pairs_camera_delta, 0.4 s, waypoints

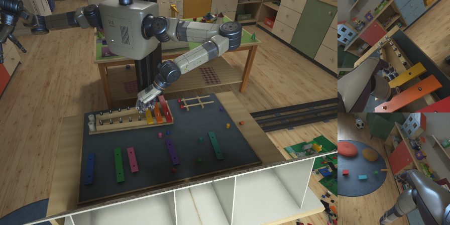R -735 -268 1011, 0 75 66, -48 58 -66, 96, tips 15 -12 123, 21 106 124, 4 106 125, -13 107 122, -28 104 102. L -101 -14 1002, -1 76 65, 97 -15 19, 20, tips 15 -28 124, 24 -64 125, 6 -64 125, -11 -43 56, -22 -42 51. Base. Camera 720, 0 -75 -66

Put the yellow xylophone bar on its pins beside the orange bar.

R: position x=+0 y=+0 z=+0 | L: position x=+0 y=+1 z=+1 grip=+5 thumb thumb_x=+0 thumb_y=+4 thumb_z=+0 index index_x=+0 index_y=-3 index_z=+0 middle middle_x=+0 middle_y=-3 middle_z=+0 ring ring_x=+0 ring_y=+0 ring_z=+0 little little_x=+1 little_y=+1 little_z=+0 | base forward=+0 left=+0 turn_left=+0.0
